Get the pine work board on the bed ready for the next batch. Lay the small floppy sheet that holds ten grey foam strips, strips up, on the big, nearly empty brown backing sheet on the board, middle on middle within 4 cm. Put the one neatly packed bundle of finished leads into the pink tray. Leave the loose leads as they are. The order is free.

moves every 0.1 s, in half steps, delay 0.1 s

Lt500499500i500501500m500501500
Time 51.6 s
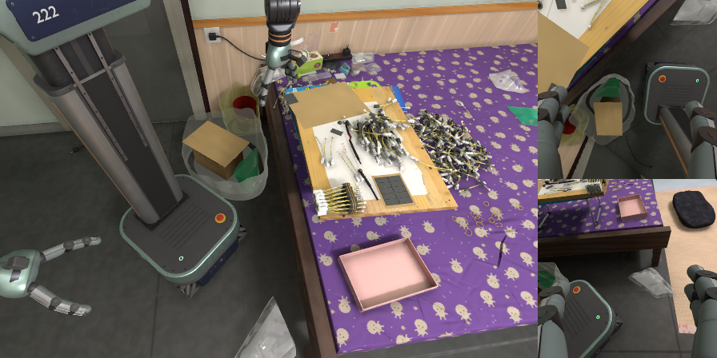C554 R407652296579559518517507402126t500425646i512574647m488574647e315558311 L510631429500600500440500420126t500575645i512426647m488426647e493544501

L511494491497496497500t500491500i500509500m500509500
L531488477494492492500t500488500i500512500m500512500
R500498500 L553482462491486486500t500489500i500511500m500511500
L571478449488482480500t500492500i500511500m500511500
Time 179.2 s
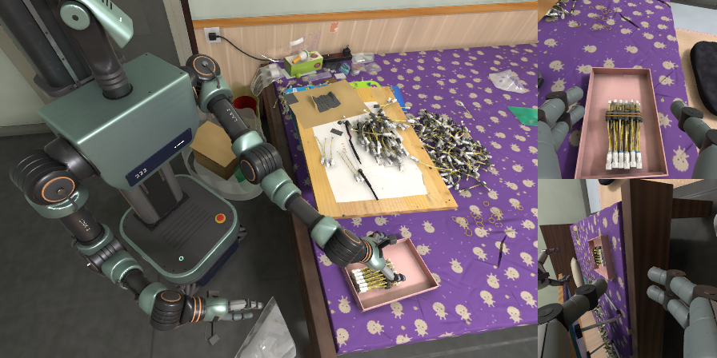C554 R493711291586550512450587495044t500469645i512531646m488530646e380701329 L593693322575564513520496402097t500558645i512443646m488443647e497650376

R500470503e500460503 L497472503e503456500
R500484503e501476501 L499486501e503472500
hold
hold
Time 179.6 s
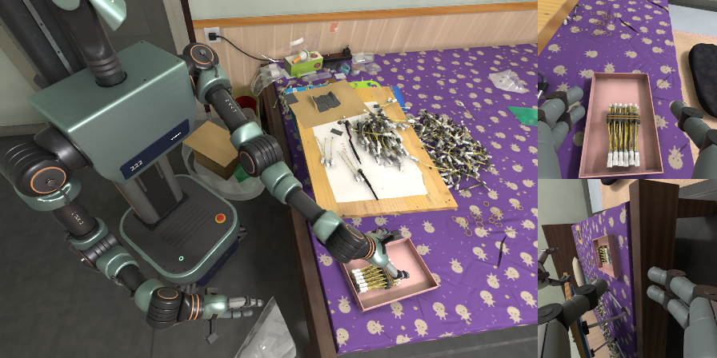C554 R493707292586550512450587495044t500469645i512531646m488530646e380695330 L592688322576564513520496402097t500558645i512443646m488443647e498645376

hold
L497494503
hold
hold
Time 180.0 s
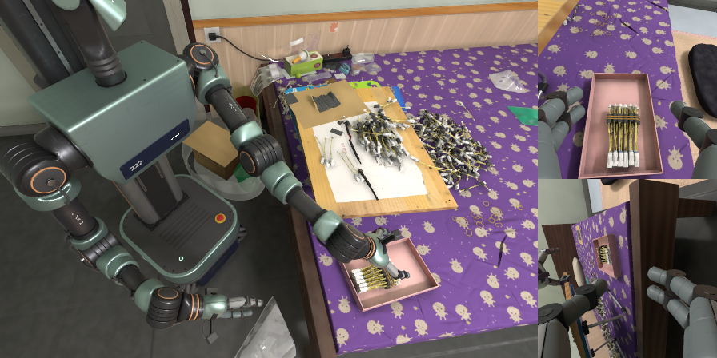C554 R493707291586550512450587495044t500469645i512531646m488530646e380695330 L592688322575564513520496402097t500558645i512443646m488443647e498645376

hold
hold
hold
hold
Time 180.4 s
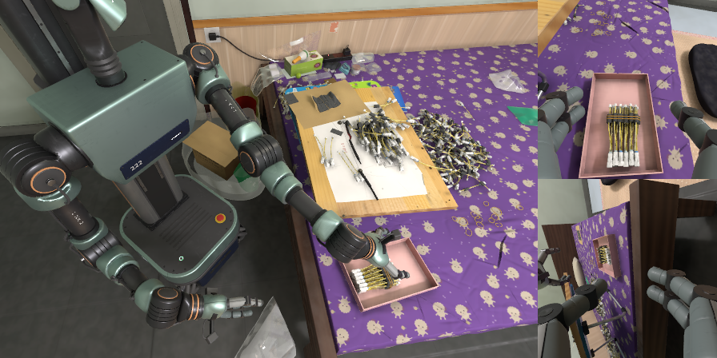C554 R493707291586550512450587495044t500469645i512531646m488530646e380695330 L592688322575564513520496402097t500558645i512443646m488443647e498645376

hold
hold
hold
hold
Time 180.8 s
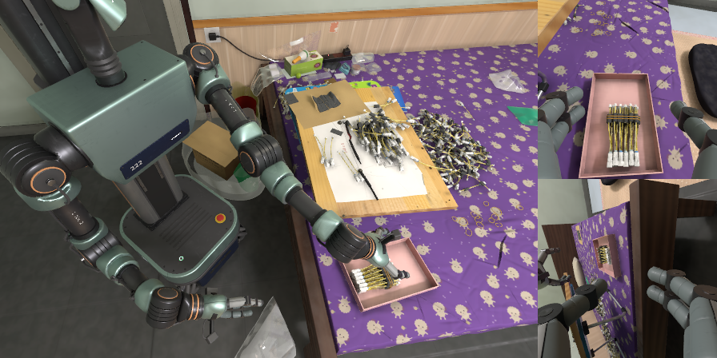C554 R493707292586550512450587495044t500469645i512531646m488530646e380695330 L592688322575564513520496402097t500558645i512443646m488443647e497645376

done
